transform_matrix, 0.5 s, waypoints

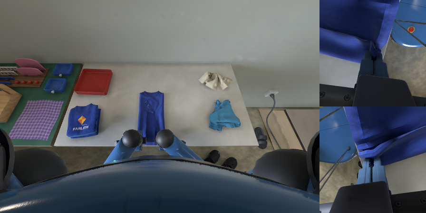R 269 -22 27, 17 -1 -99, 99 -1 17, 6. L 267 115 27, 17 0 -99, -99 0 -17, 6. Base. Camera 94 0 784, 47 0 -88, 1 -100 0
right matrix: 0.007 0.985 0.172 0.269 1.000 -0.006 -0.007 -0.022 -0.006 0.172 -0.985 0.027; gripper: 0.006
left matrix: -0.001 -0.985 0.172 0.267 -1.000 0.001 -0.002 0.115 0.001 -0.172 -0.985 0.027; gripper: 0.006
base: 0.000 0.000 0.000

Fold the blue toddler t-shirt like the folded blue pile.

right matrix: 0.007 0.972 0.235 0.276 1.000 -0.006 -0.006 -0.022 -0.005 0.235 -0.972 0.052
left matrix: -0.002 -0.972 0.234 0.275 -1.000 0.003 0.004 0.115 -0.004 -0.234 -0.972 0.053; gripper: 0.005
